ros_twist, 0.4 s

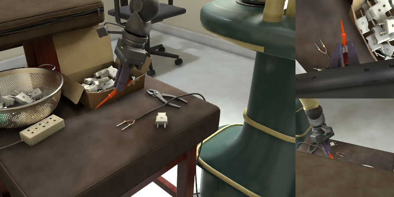R 211 432 78, 14 33 -93, 92 -39 0, 14. Camera -411 885 464, 65 -58 -49, -68 -74 -2

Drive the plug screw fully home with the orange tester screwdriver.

twist: {linear: {x: 0.001, y: -0.002, z: 0.012}, angular: {x: -0.22, y: 0.08, z: 0.01}}
gripper: {position: 0.000}
